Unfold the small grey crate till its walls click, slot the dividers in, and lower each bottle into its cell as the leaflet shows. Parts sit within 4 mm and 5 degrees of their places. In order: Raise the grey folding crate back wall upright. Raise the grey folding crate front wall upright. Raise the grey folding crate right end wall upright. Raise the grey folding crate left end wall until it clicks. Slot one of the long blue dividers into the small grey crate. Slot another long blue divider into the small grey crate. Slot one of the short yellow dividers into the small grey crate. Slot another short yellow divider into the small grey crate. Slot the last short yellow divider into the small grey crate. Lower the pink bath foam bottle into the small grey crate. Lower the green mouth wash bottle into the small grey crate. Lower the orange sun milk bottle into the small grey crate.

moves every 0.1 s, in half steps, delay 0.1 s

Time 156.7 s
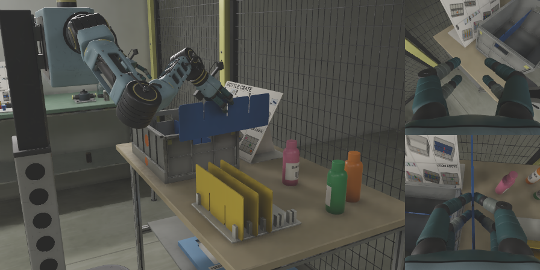C516 R516565579558571540557500418000t519494630i519507631m481507631r481494630e460547487 L431564714572564475467500406040t519528631i519472631m481472631r481528631e329505689

R444476546500452500500
R443490548502452501500
R444496546502452501500
R442498546502452501500
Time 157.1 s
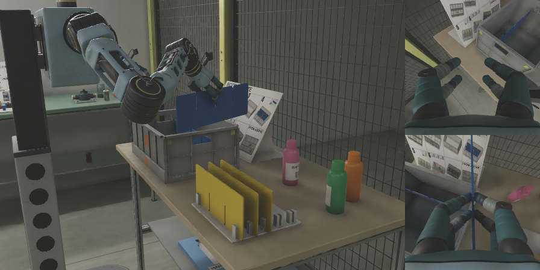C516 R507561586547571552575500433000t519494630i519507631m481507631r481494630e461546487 L431564714572564475467500406040t519528631i519472631m481472631r481528631e329505689

R442500546502452501500
R442500547502450501500
R443500548502450501500
R443498548502452501500
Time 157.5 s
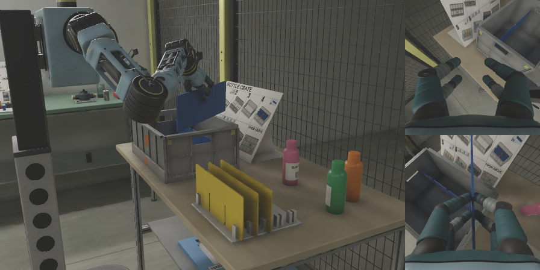C516 R496561595529571564591500459000t519494630i519507631m481507631r481494630e463546490 L431564714572564475467500406040t519528631i519472631m481472631r481528631e329505689

R443498548502452501500
R443498548502452501500
R443498548500452500500
R443498548500452500500
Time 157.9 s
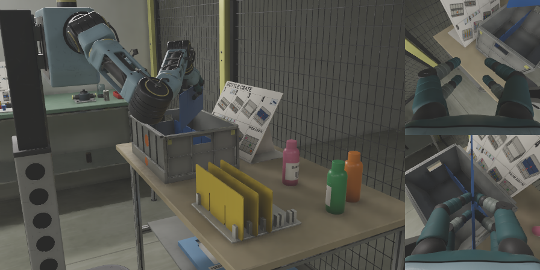C516 R487561604510571570599501485000t519494630i519507631m481507631r481494630e466548496 L431564714572564475467500406040t519528631i519472631m481472631r481528631e329505689

R444498546500452500500
R444498546502452501500
R444498546502452501500
R444498546502454501500
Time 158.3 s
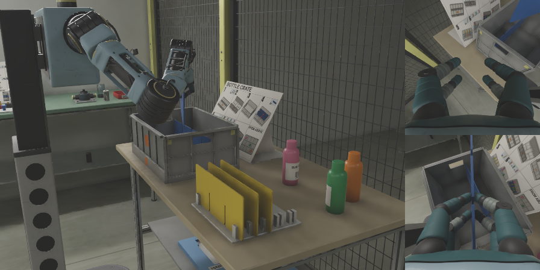C516 R477561612491571570599500513000t519494630i519507631m481507631r481494630e470550505 L431564714572564475467500406040t519528631i519472631m481472631r481528631e329505689

R448498544500458500500
R456498536500464500500
R464498529500470500500t500520489i500468477
R473498518502478501500
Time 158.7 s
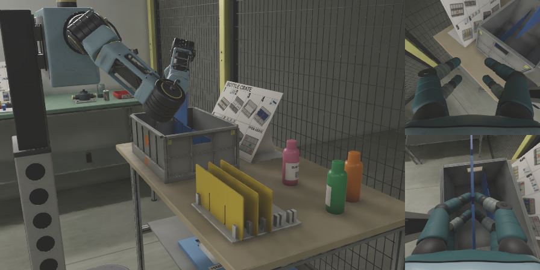C516 R469561619475571565593501536000t519494630i519507631m481507631r481494630e472551514 L431564714572564475467500406040t519528631i519472631m481472631r481528631e329505689

hold
hold
hold
hold
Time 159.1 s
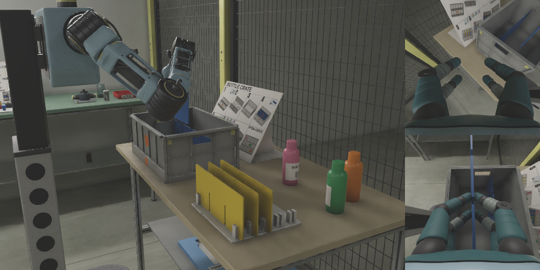C516 R466561621470571564591501543000t519494630i519507631m481507631r481494630e473551516 L431564714572564475467500406040t519528631i519472631m481472631r481528631e329505689

R500506496498500495500
R500514496496502489500
R501528494496502489500
R500538496
R497534501
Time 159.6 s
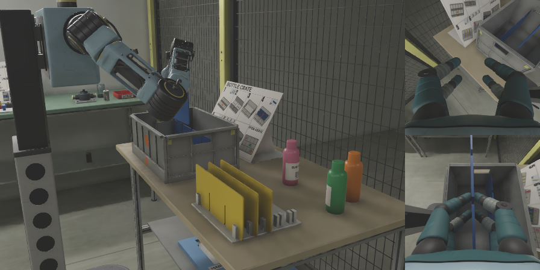C516 R466564621473573563591497542000t519494630i519507631m481507631r481494630e472552515 L431564714572564475467500406040t519528631i519472631m481472631r481528631e329505689

R495526506
R496522505504500502500
R498528499505500503500
R502540492507500503500
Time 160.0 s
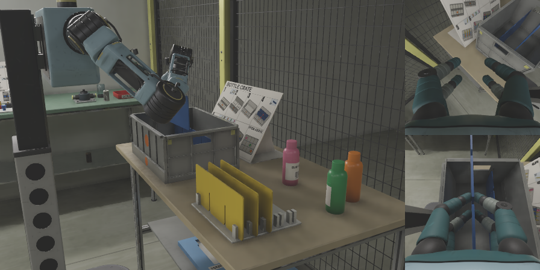C516 R466569622473573563591497542000t519494630i519507631m481507631r481494630e470553515 L431564714572564475467500406040t519528631i519472631m481472631r481528631e329505689

R503550490
R502560492504500502500
R499566493
R500576496
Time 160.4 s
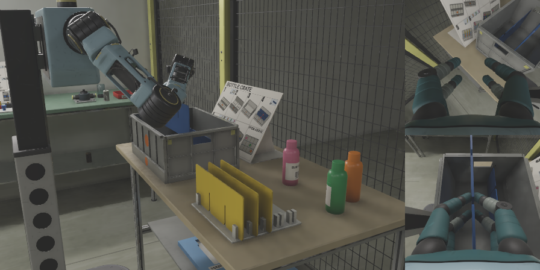C516 R466577621472571565591497542000t519494630i519507631m481507631r481494630e467556512 L431564714572564475467500406040t519528631i519472631m481472631r481528631e329505689

R500588496
R500598496
R497600496
R497594496t500519489i500467476m500468477
